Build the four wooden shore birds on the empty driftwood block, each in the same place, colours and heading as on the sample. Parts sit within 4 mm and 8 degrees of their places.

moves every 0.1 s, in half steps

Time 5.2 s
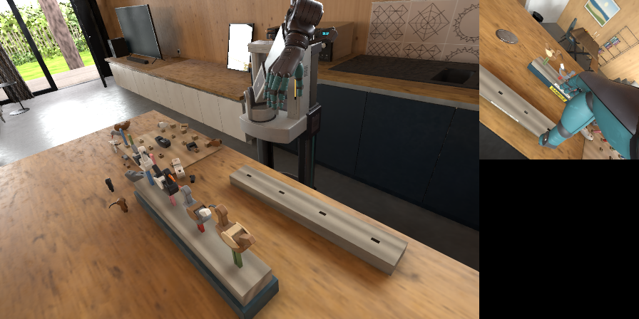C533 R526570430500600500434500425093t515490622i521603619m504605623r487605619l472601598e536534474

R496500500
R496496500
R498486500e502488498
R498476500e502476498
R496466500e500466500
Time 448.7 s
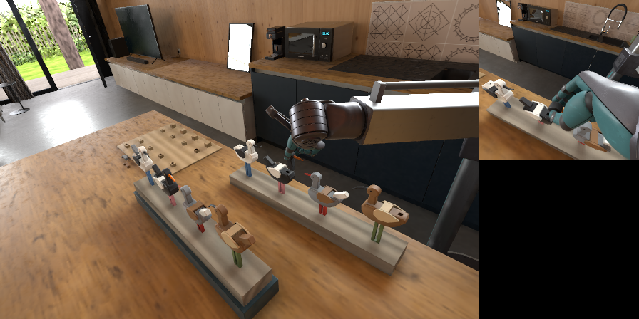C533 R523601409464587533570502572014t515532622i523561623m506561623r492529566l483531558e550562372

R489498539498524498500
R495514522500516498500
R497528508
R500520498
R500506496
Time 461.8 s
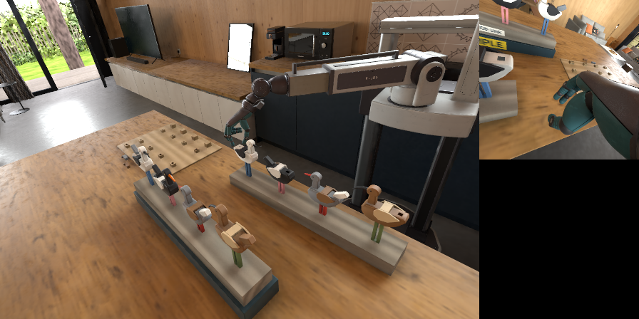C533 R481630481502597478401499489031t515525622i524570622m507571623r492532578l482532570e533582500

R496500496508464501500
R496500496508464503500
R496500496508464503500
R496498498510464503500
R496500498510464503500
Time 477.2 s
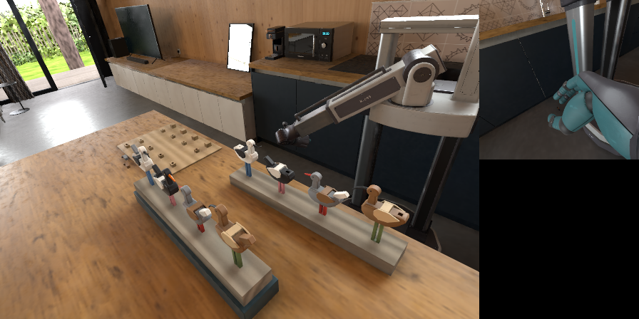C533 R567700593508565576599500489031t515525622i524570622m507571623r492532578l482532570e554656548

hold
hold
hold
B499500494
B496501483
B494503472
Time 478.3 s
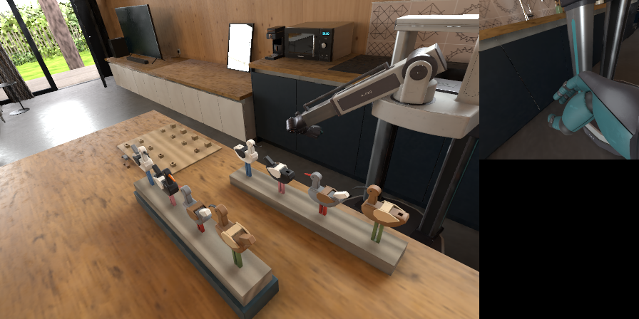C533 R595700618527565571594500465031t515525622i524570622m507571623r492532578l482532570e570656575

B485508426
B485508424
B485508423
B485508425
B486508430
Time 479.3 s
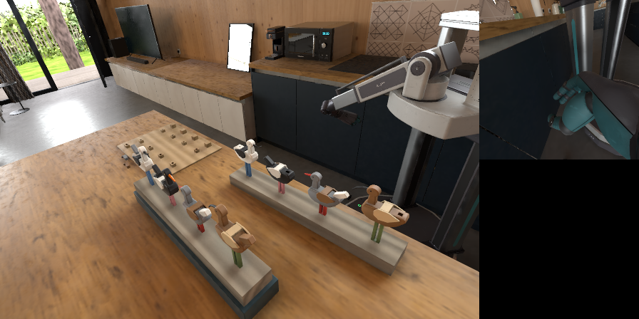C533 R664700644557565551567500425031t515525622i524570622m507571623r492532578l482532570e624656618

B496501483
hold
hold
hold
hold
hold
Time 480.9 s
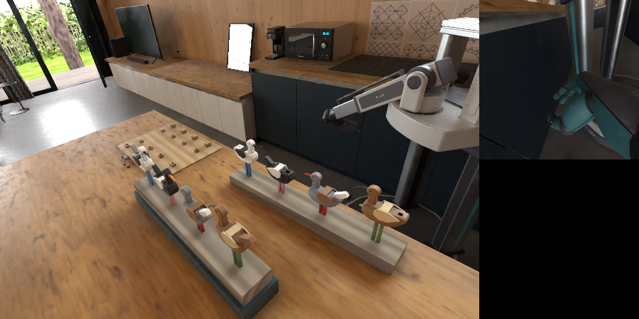C533 R667716644558565550565500424031t515525622i524570622m507571623r492532578l482532570e628673620

R498528498e502528500
R500538500e500540498
R500538500e502540500
R498542500e500544500
R498544500e502546500
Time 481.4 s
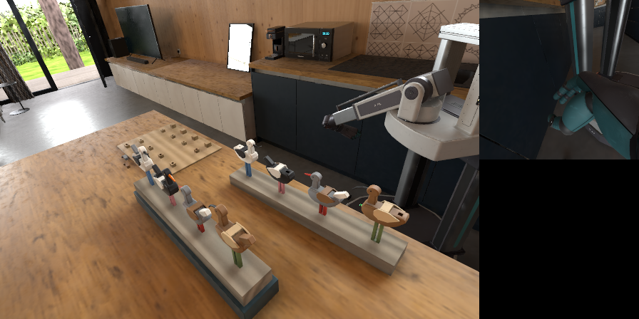C533 R667727644558565550565500424031t515525622i524570622m507571623r492532578l482532570e628684620

R498546498e500546500
R500544498e502544500
R500544500e502544500
R498534500e500534502
R498532500e502534500
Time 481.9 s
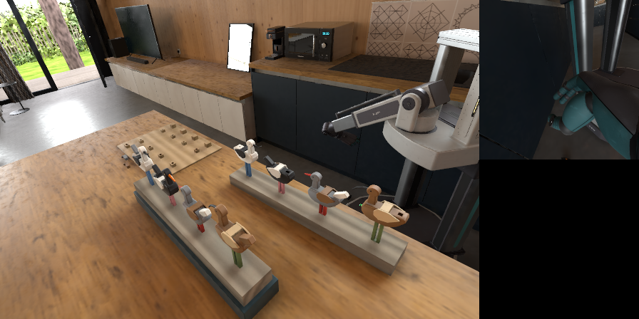C533 R667739644558565550565500424031t515525622i524570622m507571623r492532578l482532570e628695620

R500538498e502538500
R500542500e502544500
R498544500e502544502
R498540500e500542500
R498544498e500544500
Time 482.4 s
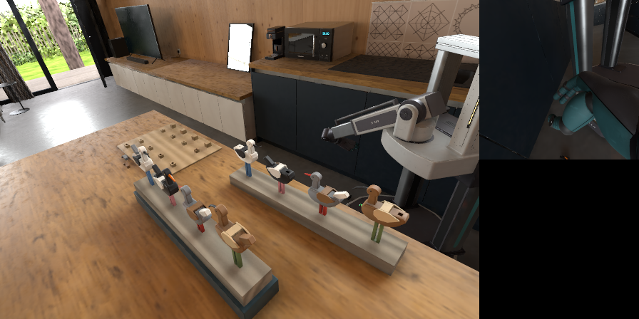C533 R667751644558565550565500424031t515525622i524570622m507571623r492532578l482532570e628707620

R498544498e500544500
R500544500e500544500
R500538500e502540500
R498540500e500542500
R498542500e500544500
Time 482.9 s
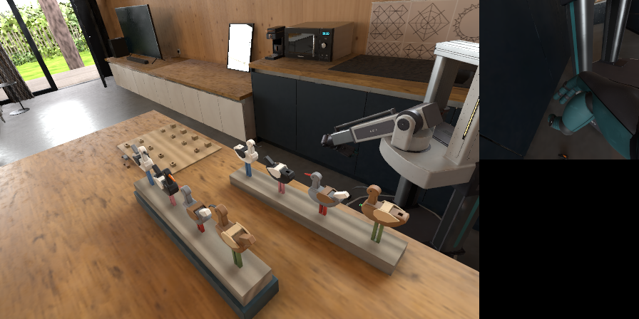C533 R667761644558565550565500424031t515525622i524570622m507571623r492532578l482532570e628719620

R500546500e500546500
R500544500e500544500
R498538500e500538500
R498526498e500526500
R500526498e502526500
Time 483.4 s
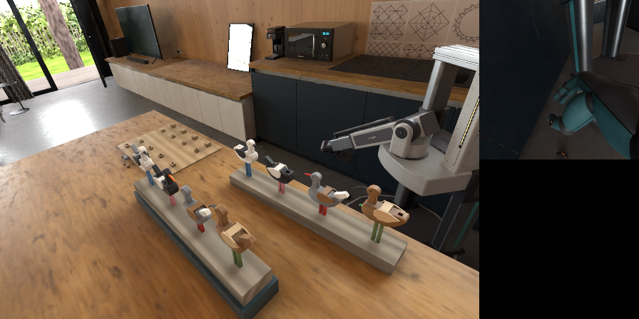C533 R667773644558565550565500424031t515525622i524570622m507571623r492532578l482532570e628729620

R500528500e502530500
R500522500e500524500
R498516500
hold
hold
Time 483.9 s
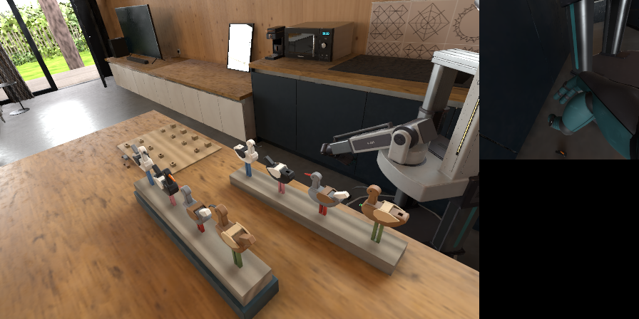C533 R667779644558565550565500424031t515525622i524570622m507571623r492532578l482532570e628735620

hold
hold
R500502500
R500506500
R500512498e500512500
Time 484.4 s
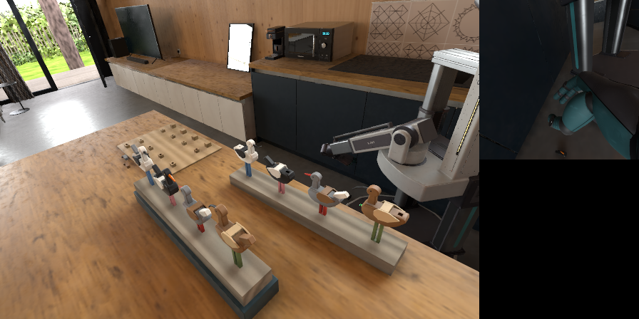C533 R667780644558565550565500424031t515525622i524570622m507571623r492532578l482532570e628736620

R500518498e502520498
R498526500e502528500
R498532500e500534500
R500542500e500542500
R500548500e500548500
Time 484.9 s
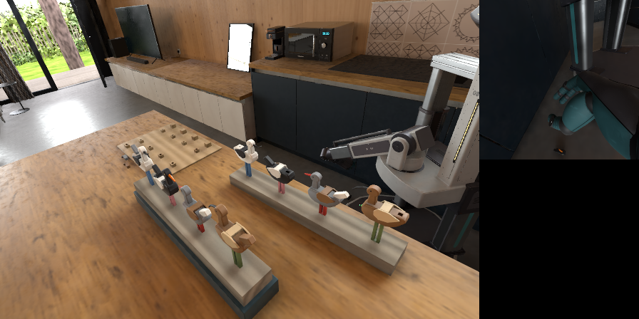C533 R667789644558565550565500424031t515525622i524570622m507571623r492532578l482532570e628744620

R500552500e500552500
R498550500e502550502
R498544500e502546500
R500544498e500544500
R500544498e502544500
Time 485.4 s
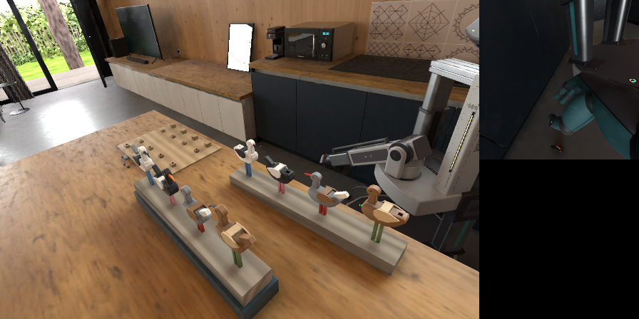C533 R667803644558565550565500424031t515525622i524570622m507571623r492532578l482532570e628758620

R500542500e500544500
R498546500e500546500
R498538500e500538502
R500536500e500536500
R500538500e500538500
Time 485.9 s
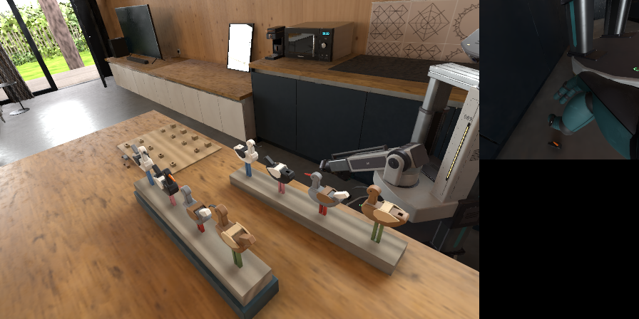C533 R667814644558565550565500424031t515525622i524570622m507571623r492532578l482532570e628769620

R500534500e500536500
R500538500e500538500
R500538500e500540500
R498540500e500542500
R498542500e500544500
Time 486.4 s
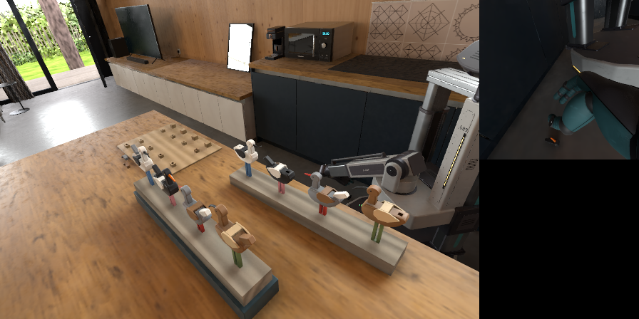C533 R667825644558565550565500424031t515525622i524570622m507571623r492532578l482532570e628780620

R500544500e500544500
R500540500e500540500
R500534500e502536500
R500538498e500538498
R500538498e502538500
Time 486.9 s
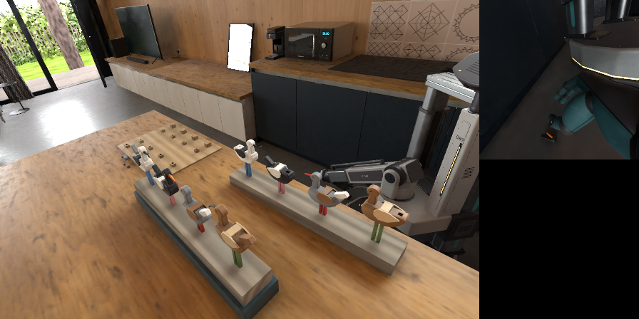C533 R667836644558565550565500424031t515525622i524570622m507571623r492532578l482532570e628791620

R500540500e500540500
R500538500e500540500
R500542500e500542500
R498538500e500538502
R498540500e500540502
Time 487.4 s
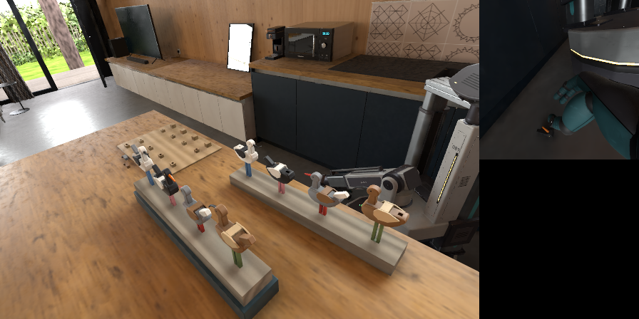C533 R667847644558565550565500424031t515525622i524570622m507571623r492532578l482532570e628802620

R500542500e500542500
R500540500e500540500
R500532500e500532500
R500524500e500526500
R500520500e500522500
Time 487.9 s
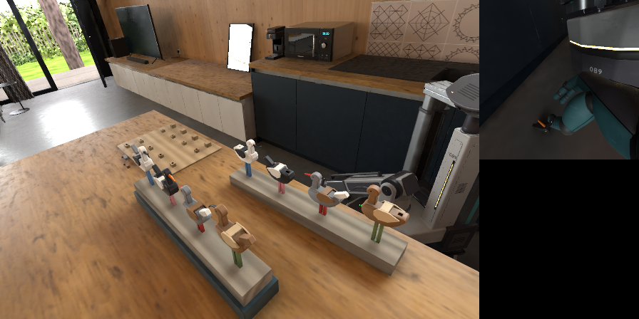C533 R667856644558565550565500424031t515525622i524570622m507571623r492532578l482532570e628812620

R500512500
hold
hold
hold
hold
hold
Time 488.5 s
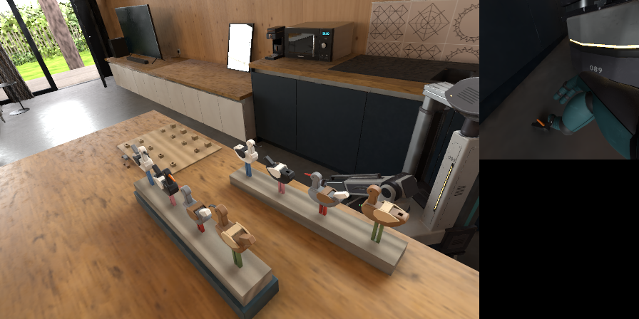C533 R667857644558565550565500424031t515525622i524570622m507571623r492532578l482532570e628814620

R504520506
R507540513500498498500
R511552519500496496500
R513554521500494498500
R511548517500496498500
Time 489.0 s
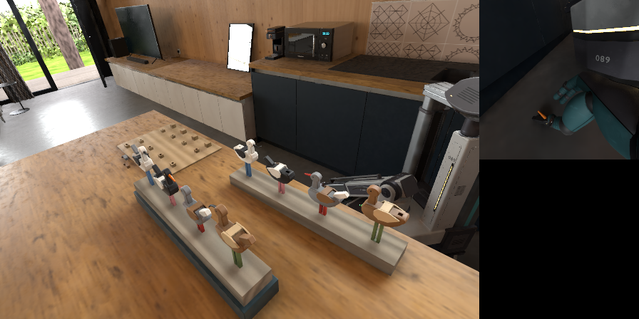C533 R669866647558564551567499425031t515525622i524570622m507571623r492532578l482532570e629824623

R507536513
R503520508500498500500
R500506502
hold
hold
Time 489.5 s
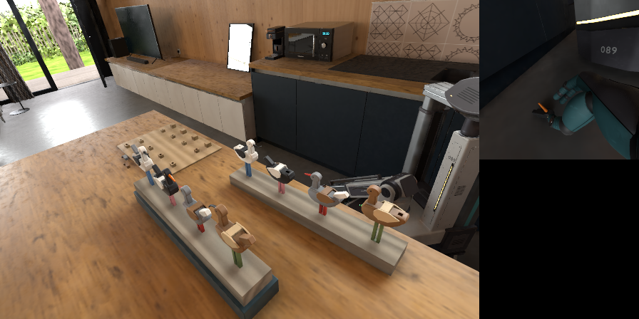C533 R670873650557563552568499427031t515525622i524570622m507571623r492532578l482532570e630829625

hold
hold
R502500500
hold
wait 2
R509516509
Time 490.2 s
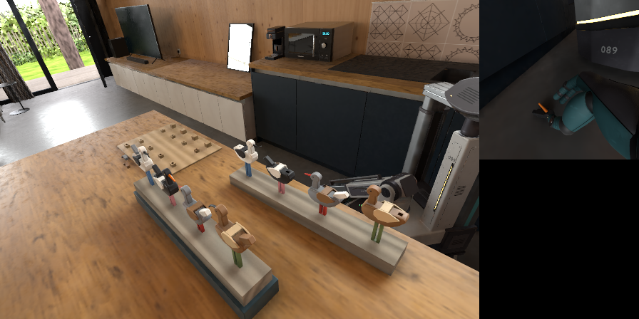C533 R671874650557563552568499427031t515525622i524570622m507571623r492532578l482532570e630829625

R519530517
R517530517
R511522513
R509516511
R509514509
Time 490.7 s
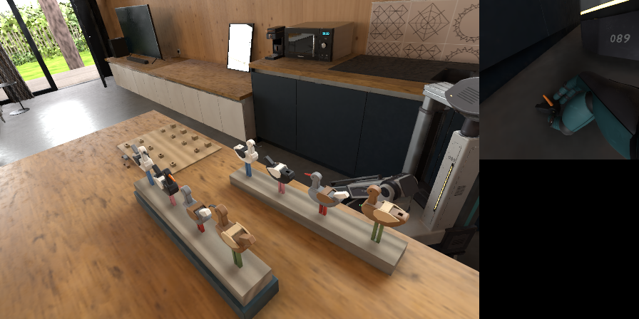C533 R675881654557563552568499427031t515525622i524570622m507571623r492532578l482532570e633836629

R506508504
hold
R500500500
hold
Rt500502500i500501501m500498500
Rt500505500i500498501m500495500
Rt500505500i500497500
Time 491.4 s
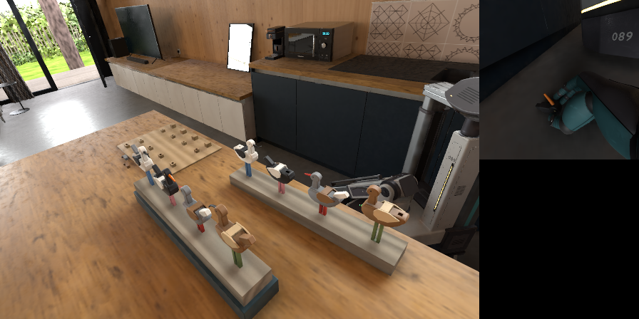C533 R675881654557563552568499427027t515528622i524570623m507569623r492532578l482532570e633837629

Rt500505500i500493500m499495500
Rt500504500i500493499m499494500
Rt500504500i500494500
Rt500504500i500495499m500493499
Rt500499500i500501500m500492499
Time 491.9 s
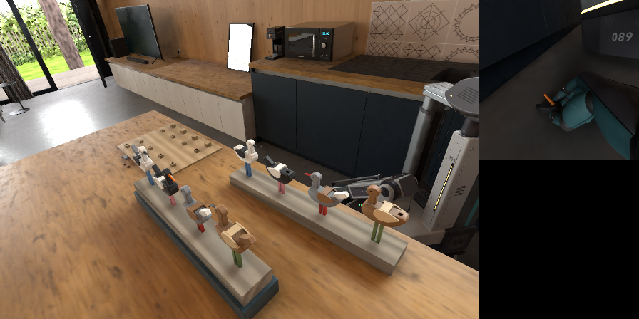C533 R675881654557563552568499427016t515532622i524562623m507564624r492532578l482532570e633836629

Rt500499500m500492499
Rt500504499i499500500m499498499
Rt501510497i499497500m499497498r500499498l501500499
Rt501515495i499494499m499495497r500499496l501499496
Rm499494497l502499496
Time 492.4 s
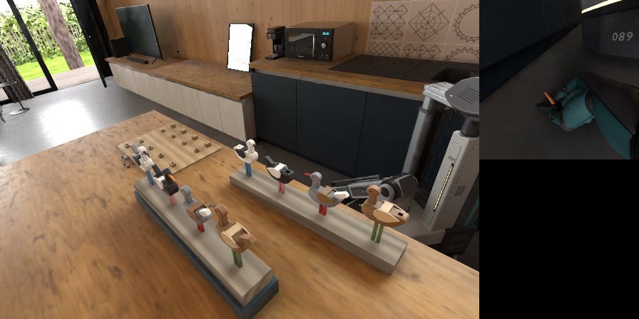C533 R675881654557563552568499427014t515534622i524563623m507563623r492531576l482531568e634837629

Rt501511496m499493497r500499496l502499496
R500492500t501510497r500499496l502500496
R498482500t500509497m500494498r500499496l501499496
R498466498t500507498i499496499m500495498r500499496l501499496
R495454492t500505498i500497499m500496499r500499496l500500497
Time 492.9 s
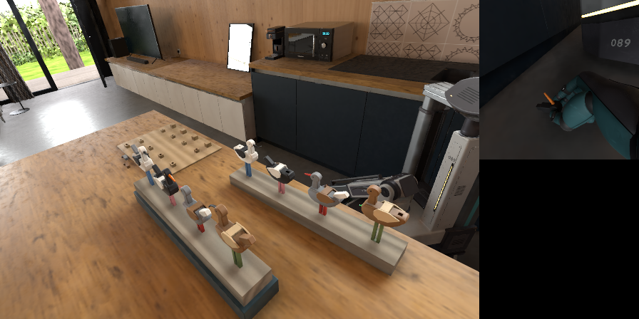C533 R675876654557563552568499427014t515533622i523563623m506562623r492529571l484530561e633833629

R485444479r500499496l500501499
R478440466
R477440460t501507498r499500498
R475444460
R476450466t501508498i499497500r500501498
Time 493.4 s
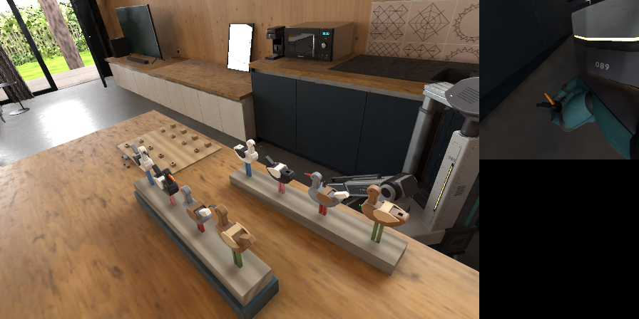C533 R669860644557564552568499427015t515533622i524563623m506562623r492529568l483531560e629818620

R482462475r500500497
R491478485i499496499l501500500
Rt500506498r500500497
R500500500t500505499i500497500m500497499r500500498l500500501
Rr500501500l500500502
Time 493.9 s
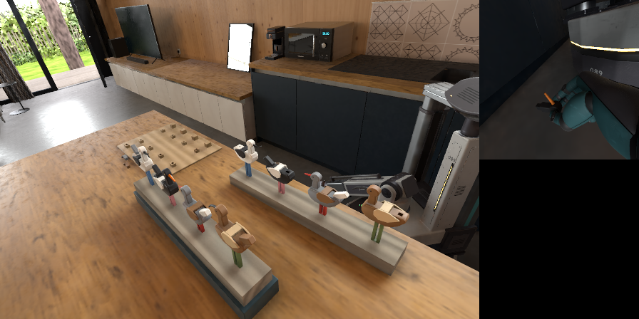C533 R667856642557563552568499427015t515533622i524563623m507562623r492529567l483531559e628813616

Rl500500503
R500494500t500506498
R500488500e498488500
R500480500e498480500
R500472500e498472500
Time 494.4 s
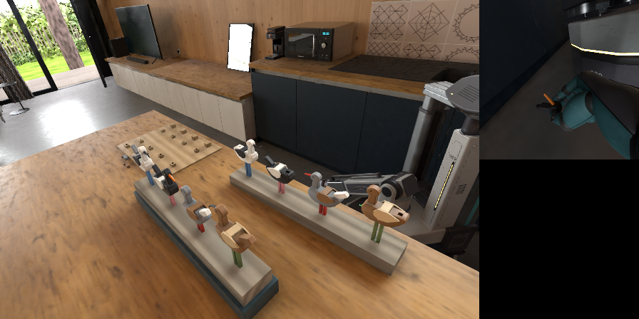C533 R667853642557563552568499427015t515533622i524562623m507562623r492530568l483531561e628811616

R500466500e500466500
R500460500e500460500
R500452500e500454500
R500450500e500452498
R500454500e500456500
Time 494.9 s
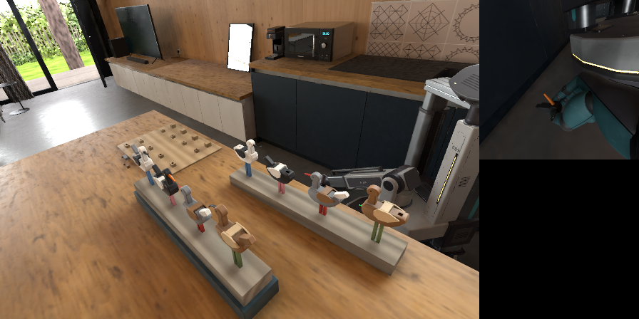C533 R667841642557563552568499427015t515533622i524562623m507562623r492530568l483531561e628799616

R500468500e500468500
R498468500e498468500
R498460500e500460502
R500460498e500460500
R500470498e502470500
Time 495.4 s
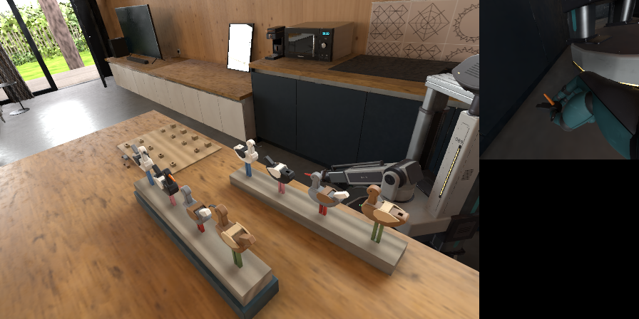C533 R667831642557563552568499427015t515533622i524562623m507562623r492530568l483531561e628789616

R500478500e500478500
R500474500e500474502
R500476500e500476500
R500476500e500474502
R500466500e500466500
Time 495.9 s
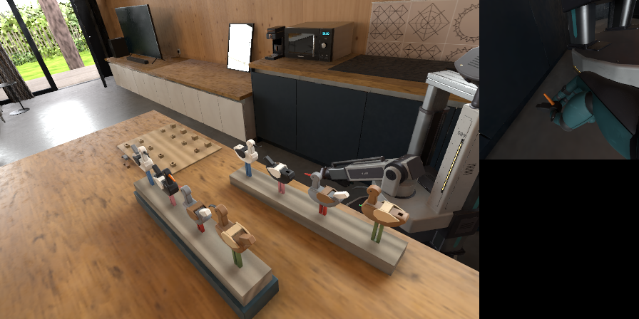C533 R667825642557563552568499427015t515533622i524562623m507562623r492530568l483531561e628783616

R498456500e500456500
R498452500e500454500
R500460500t502506499r499500500e500460500
R500462500e502462500
R500456500e498456500
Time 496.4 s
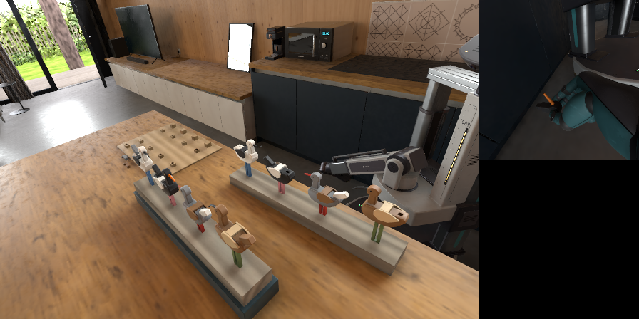C533 R667814642557563552568499427015t515533623i524562623m507562623r492530569l483531561e628771616

R500456500e500458500
R500470500e500470500
R498476500e498476500
R498466500e498466500
R500458498e500458500
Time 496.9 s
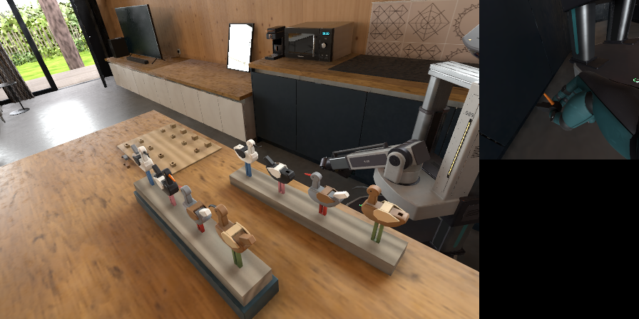C533 R667804642557563552568499427015t516532623i524562623m507562623r492530569l482531562e627762616

R500466498t500506498e502466500
R500478500e500478502
Re498490504
hold
Re500498500
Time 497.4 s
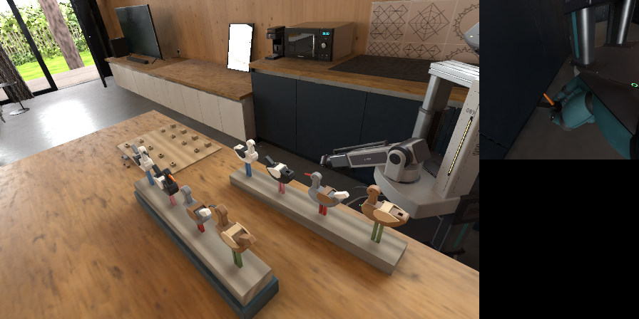C533 R667799642557563552568499427015t515533623i524562623m507562623r492530569l482531562e628757616

R498488500e500486502
R498468500e498468500
R500458500e500458500
R500456500e500456500
R500454500e502454500
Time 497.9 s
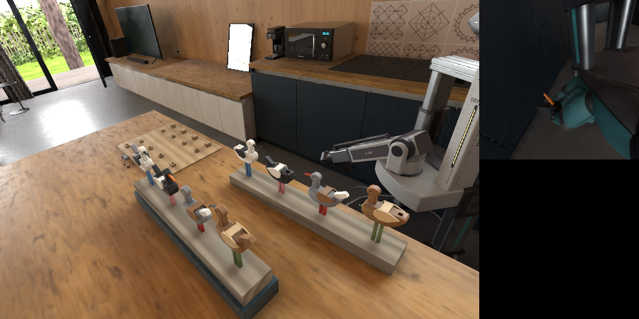C533 R667790642557563552568499427015t515533623i524562623m507562623r492530569l482531562e628749616

R498454498e500454500
R498460498e500460500
R500466500e500468500
R500480500e502480502
R500488500e500488502
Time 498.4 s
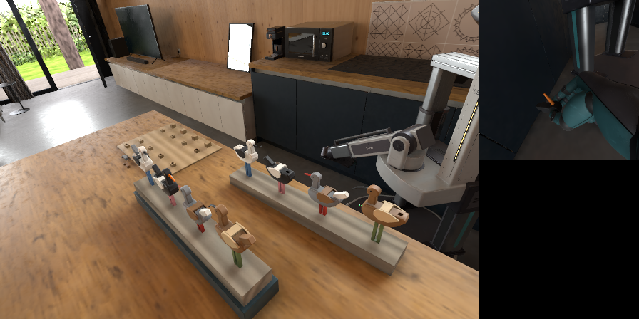C533 R667782642557563552568499427015t515533623i524562623m507562623r492530569l482531562e628739616

Re500494500
R498494500e500494500
R498484500e500484502
R500480500e500480500
R500484498
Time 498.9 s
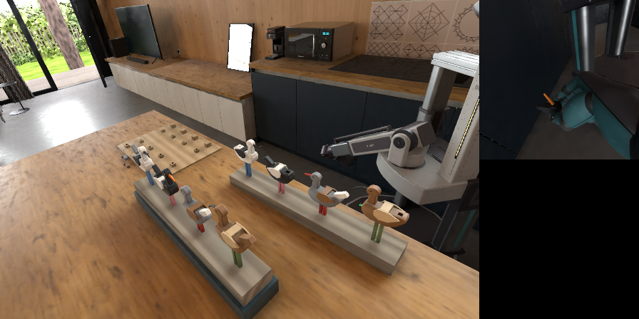C533 R667778642557563552568499427015t515533623i524562623m507562623r492530569l482531562e628736616

Re500490500
R498496500e500494502
Re500496502
hold
hold
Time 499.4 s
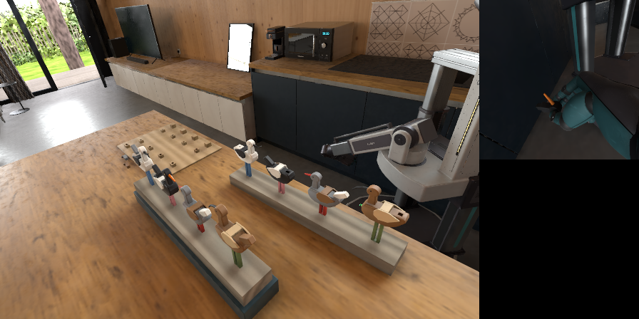C533 R667778642557563552568499427015t515533623i524562623m507562623r492530569l482531562e627735616

hold
R500496500
R500490500e500490500
R500482500
R498474498
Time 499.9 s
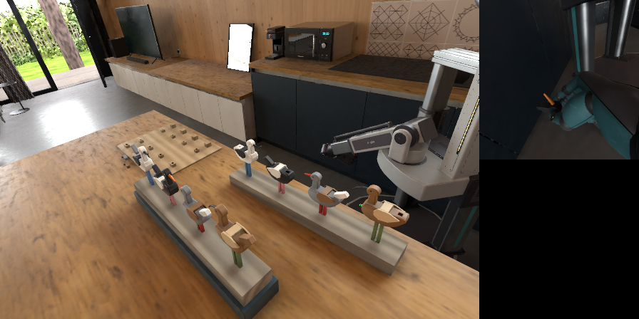C533 R667775642557563552568499427015t515533623i524562623m507562623r492530569l482531562e628733616

R498472498e500474498
R500472500e500472500
R500468500e502468502
R498464500e500464500
R498460500e500460502
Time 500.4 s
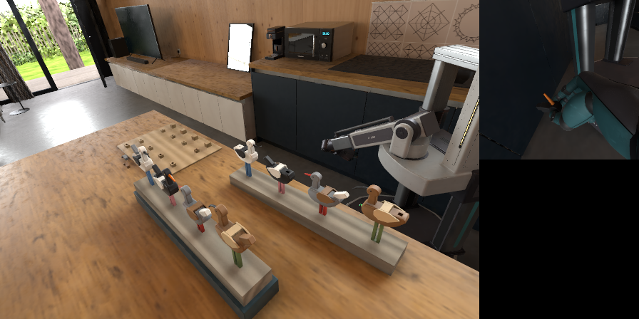C533 R667766642557563552568499427015t515533623i524562623m507562623r492530569l482531562e628724616

R500462500e502464500
R500470500e500470500
R498468500e500468500
R498460500e500460500
R500458498e502458500
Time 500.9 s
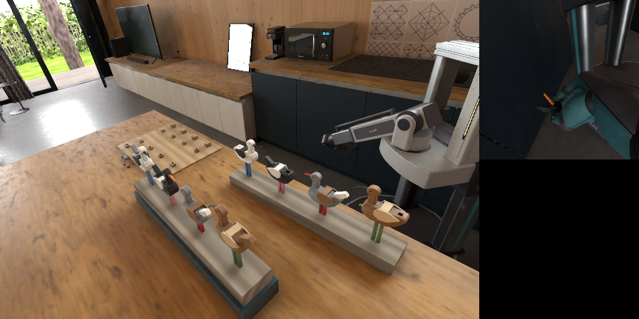C533 R667756642557563552568499427015t515533623i524562623m507562623r492530569l482531562e627715616

R500460498e502460500
R498468500e498468500
R498470500e500470502
R500468500e500468500
R500462500e502462500
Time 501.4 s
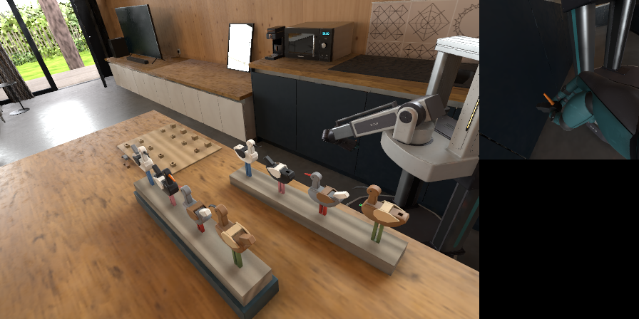C533 R667747642557563552568499427015t515533623i524562623m507562623r492530569l482531562e628705616

R498456500e500456500
R498454500e500456500
R498460498e502460500
R500464498e502464500
R500466500e500466500
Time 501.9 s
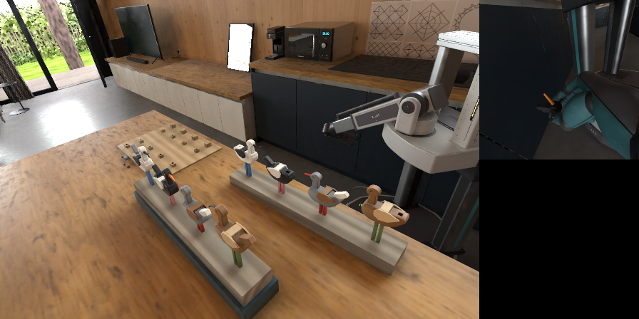C533 R667736642557563552568499427015t515533623i524562623m507562623r492530569l482531562e628694616

R498464500e500464502
R498464500e500466500
R498470500e502472500
R500474500e500474500
R500468498e502468500
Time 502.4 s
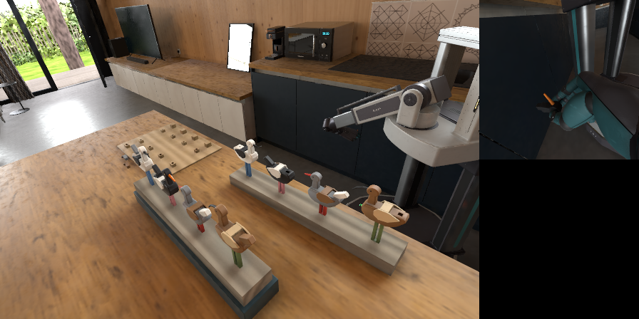C533 R667727642557563552568499427015t515533623i524562623m507562623r492530569l482531562e628686616

R498466498e502466500
R498468500e498468500
R498466500e500466502
R500466500e500466500
R500464500e502464500
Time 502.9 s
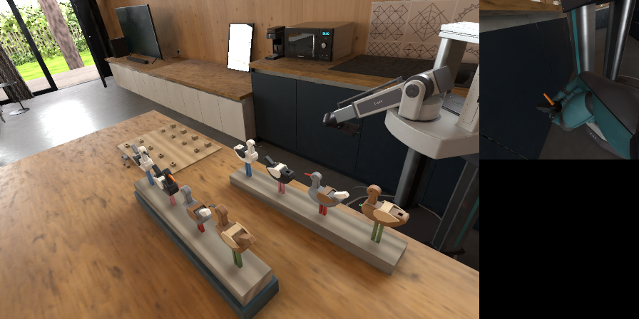C533 R667719642557563552568499427015t515533623i524562623m507562623r492530569l482531562e628677616

R498460500e500460500
R498456498e500456500
R498460498t500507497m500498499e502460500
R498462500e502462502
R498458500e502460500
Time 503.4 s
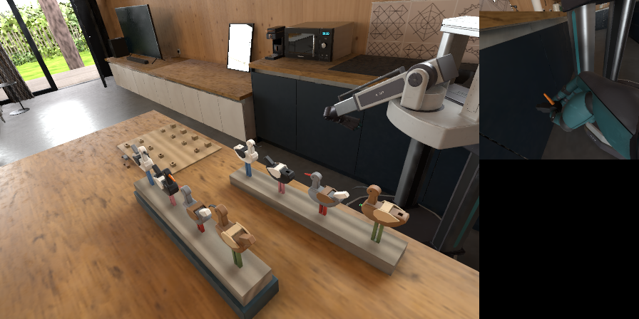C533 R667707642557563552568499427015t515533622i524562623m507563623r492530569l482531562e627666616

R500458500e500458500
R500464498e502464500
R498472498e500472500
R498478500e500478500
R498486500e498484502
